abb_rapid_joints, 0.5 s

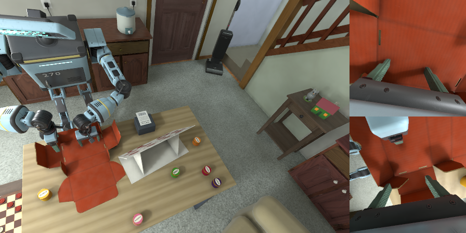R joints 105 27 -83 95 78 -92 -22, 519 -109 98, 3 -1 -100, 100 -2 3, 90. L joints 98 16 -87 83 72 -85 66, 524 49 15, 1 0 -100, -1 -100 0, 90. Torso joints 404. Base. Camera 1197 115 1075, -49 40 -78, 44 88 17
T_ROB_R: MoveAbsJ [104.9,27.5,-82.6,95.4,77.8,-92.5,-22.0], vmax, fine, tool0;
T_ROB_R: g_MoveTo 89.8;
T_ROB_L: MoveAbsJ [98.5,16.5,-86.9,82.8,72.4,-85.5,66.0], vmax, fine, tool0;
T_ROB_L: g_MoveTo 89.8;
Set_torso [404.5];
Set_base [0.0,0.0,0.0];

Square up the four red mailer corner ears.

T_ROB_R: MoveAbsJ [104.1,31.3,-81.4,109.6,78.3,-95.0,-12.2], vmax, fine, tool0;
T_ROB_R: g_MoveTo 90.0;
T_ROB_L: MoveAbsJ [97.8,16.4,-87.4,82.3,72.2,-84.9,65.4], vmax, fine, tool0;
T_ROB_L: g_MoveTo 90.0;
Set_base [0.0,-0.1,0.0];
